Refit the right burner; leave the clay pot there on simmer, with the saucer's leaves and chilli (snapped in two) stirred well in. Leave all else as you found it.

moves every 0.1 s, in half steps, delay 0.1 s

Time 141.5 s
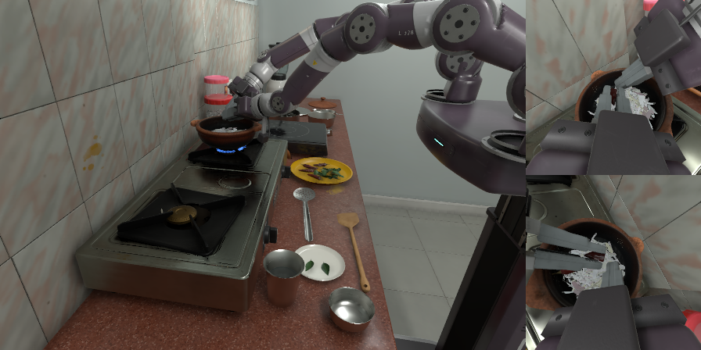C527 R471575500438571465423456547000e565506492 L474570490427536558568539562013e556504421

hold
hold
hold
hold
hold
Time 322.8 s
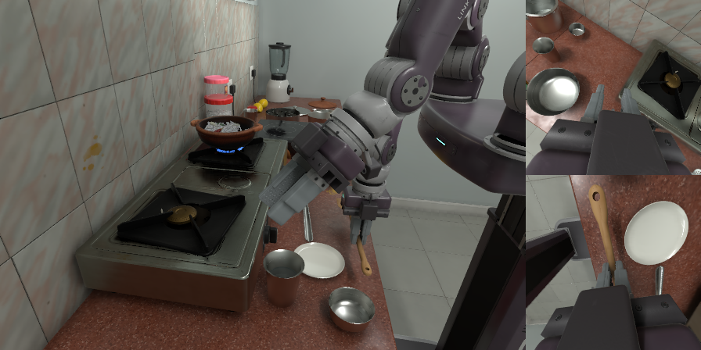C527 R558618398500600500400500510011e578495415 L504561342432571482474500597034e575459361

hold
hold
hold
hold
hold
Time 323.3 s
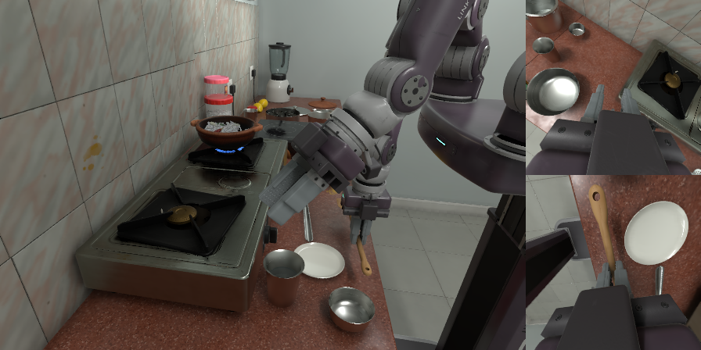C527 R558618398500600500400500510011e578495415 L504561342432571482474500597034e575459361

hold
hold
hold
hold
hold
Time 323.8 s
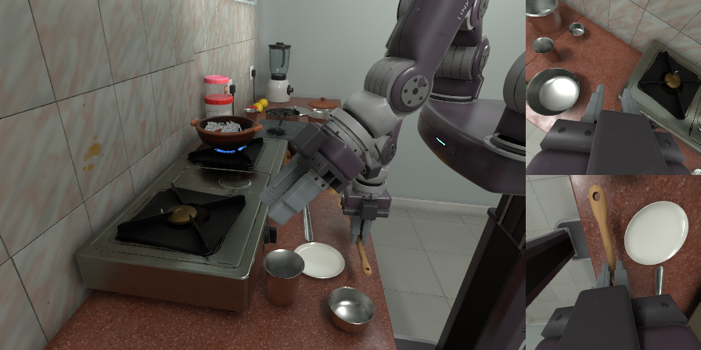C527 R558618398500600500400500510011e578495415 L504561342432571482474500597034e575459361

hold
hold
hold
hold
hold
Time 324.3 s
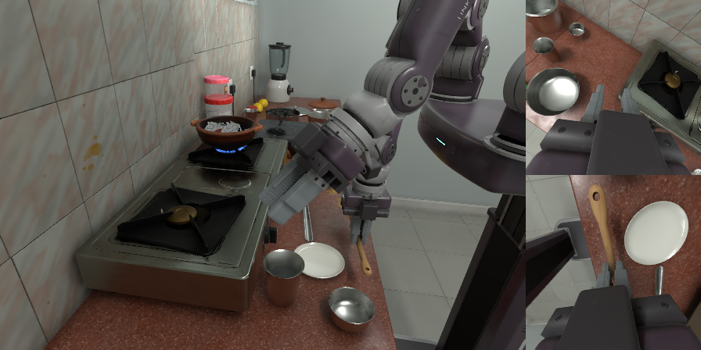C527 R558618398500600500400500510011e578495415 L504561342432571482474500597034e575459361

hold
hold
hold
hold
hold
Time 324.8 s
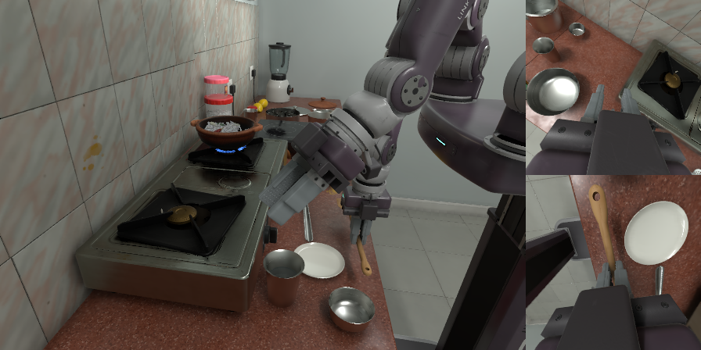C527 R558618398500600500400500510011e578495415 L504561342432571482474500597034e575459361

hold
hold
hold
hold
hold
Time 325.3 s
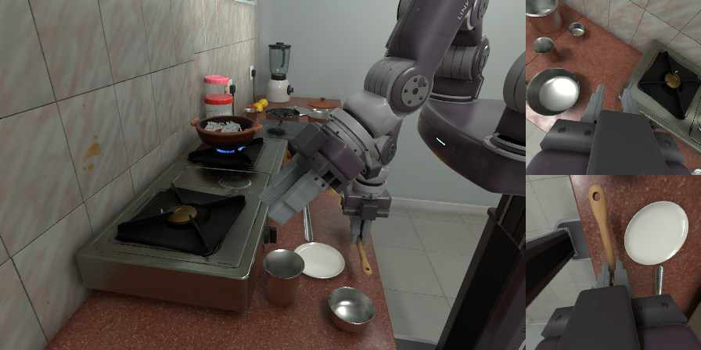C527 R558618398500600500400500510011e578495415 L504561342432571482474500597034e575459361

hold
hold
hold
hold
hold
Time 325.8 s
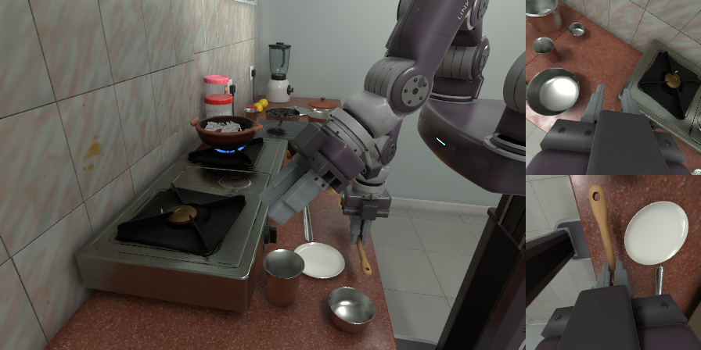C527 R558618398500600500400500510011e578495415 L504561342432571482474500597034e575459361

hold
hold
hold
hold
hold
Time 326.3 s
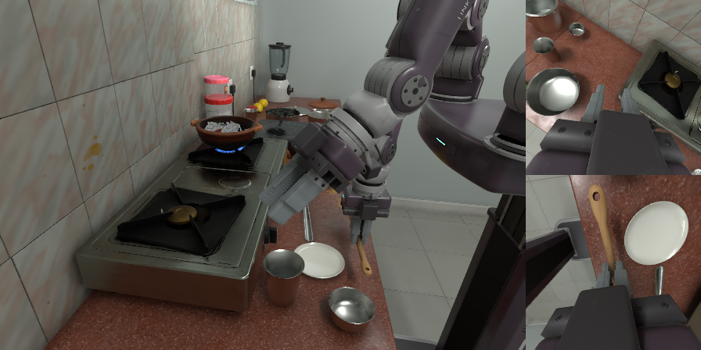C527 R558618398500600500400500510011e578495415 L504561342432571482474500597034e575459361

hold
hold
hold
hold
hold
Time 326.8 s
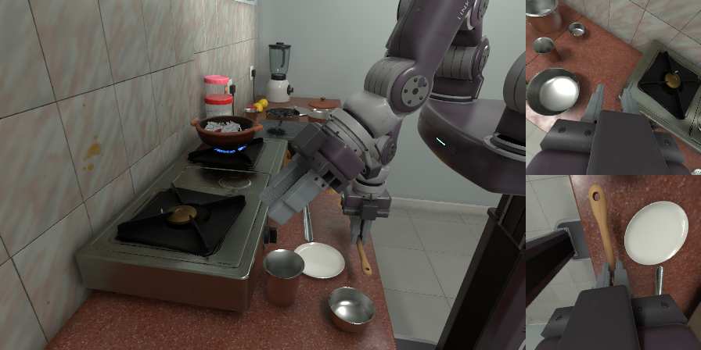C527 R558618398500600500400500510011e578495415 L504561342432571482474500597034e575459361

hold
hold
hold
hold
hold
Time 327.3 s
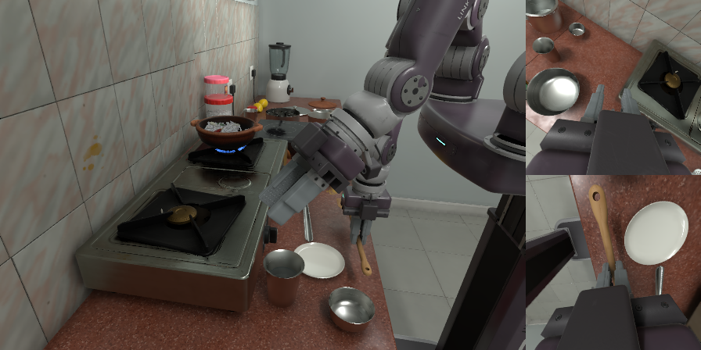C527 R558618398500600500400500510011e578495415 L504561342432571482474500597034e575459361

hold
hold
hold
hold
hold
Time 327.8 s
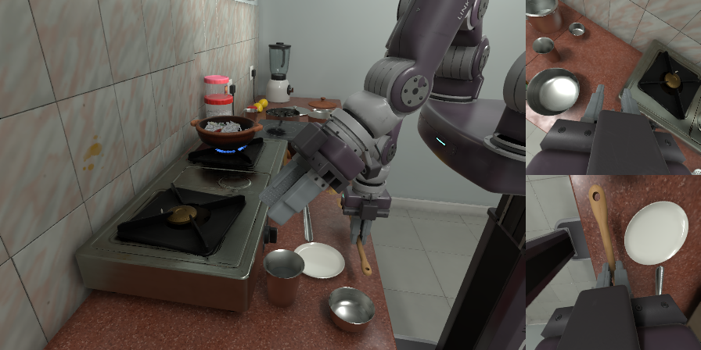C527 R558618398500600500400500510011e578495415 L504561342432571482474500597034e575459361

hold
hold
hold
hold
hold
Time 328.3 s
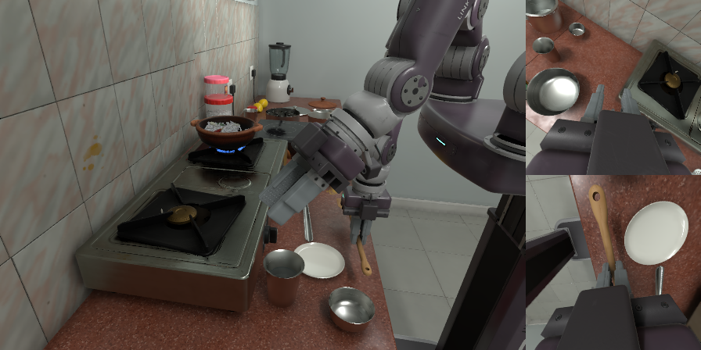C527 R558618398500600500400500510011e578495415 L504561342432571482474500597034e575459361

hold
hold
hold
hold
hold
